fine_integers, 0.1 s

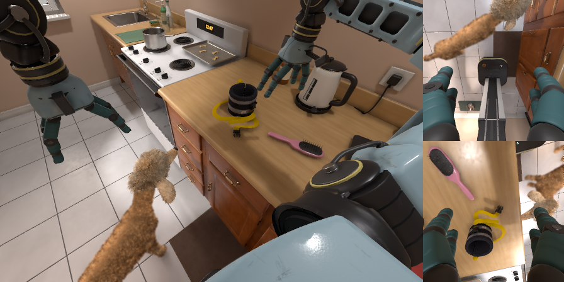R 363 -508 480, 7 6 -100, 22 97 8, 112, tips 19 -66 131, 19 66 131, -19 66 131, -19 -66 131. L 471 -3 494, 1 0 -100, 0 -100 0, 112, tips 19 66 131, 19 -66 131, -19 -66 131, -19 66 131. Camera 110 -43 767, 53 -41 -74, -61 -79 0
36265,-50808,48017,3465,30560,1088,11170,1857,-6589,13114,1857,6573,13120,-1857,6574,13120,-1857,-6575,13119,47106,-291,49411,31389,18,85,11170,1857,6611,13104,1857,-6612,13102,-1857,-6612,13102,-1857,6615,13101

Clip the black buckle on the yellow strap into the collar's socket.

40487,-53570,39264,7174,29830,1613,11170,1857,-6583,13117,1857,6567,13123,-1857,6567,13123,-1857,-6567,13123,47168,-244,49411,31404,30,46,11170,1857,6612,13103,1857,-6612,13102,-1857,-6612,13102,-1857,6616,13100
